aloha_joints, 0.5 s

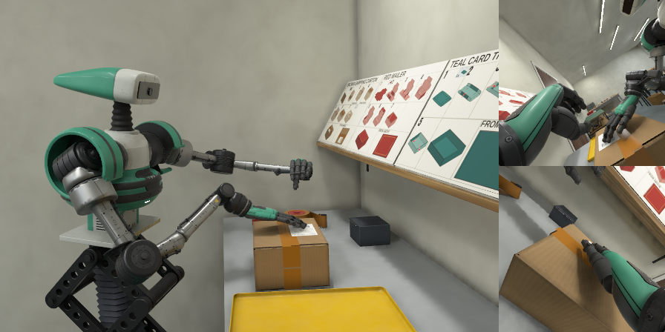R joints 37 11 -57 109 -1 -75 41, 477 94 91, 25 9 -96, 89 37 26, 26, tips 56 104 74, 27 140 101, 5 150 105, -17 141 101, -40 123 85. L joints 62 55 -58 60 -9 88 84, 524 254 244, 3 -88 -48, -3 48 -88, 25, tips 15 -27 124, 21 -67 125, 4 -67 125, -12 -67 121, -27 -69 109. Torso joints 263. Base. Camera 736 -1133 503, -25 96 -14, 97 25 -6
[1.090, 0.968, -1.021, 1.043, -0.149, 1.541, 1.459, 0.26, 0.015, -0.027, 0.124, 0.021, -0.067, 0.125, 0.004, -0.067, 0.125, -0.012, -0.067, 0.121, -0.027, -0.069, 0.109, 0.645, 0.200, -0.994, 1.904, -0.010, -1.305, 0.722, 0.27, 0.056, 0.104, 0.074, 0.027, 0.140, 0.101, 0.005, 0.150, 0.105, -0.017, 0.141, 0.101, -0.040, 0.123, 0.085, 0.263, 0.000, 0.000, 0.000]

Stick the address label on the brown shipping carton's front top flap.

[1.091, 0.968, -1.021, 1.042, -0.149, 1.542, 1.459, 0.26, 0.015, -0.027, 0.124, 0.021, -0.066, 0.125, 0.004, -0.066, 0.125, -0.012, -0.066, 0.121, -0.028, -0.069, 0.109, 0.673, 0.342, -0.835, 2.141, 0.191, -1.470, 0.629, 0.30, 0.056, 0.104, 0.074, 0.027, 0.143, 0.097, 0.005, 0.152, 0.103, -0.017, 0.144, 0.098, -0.040, 0.123, 0.085, 0.263, 0.000, 0.000, 0.000]
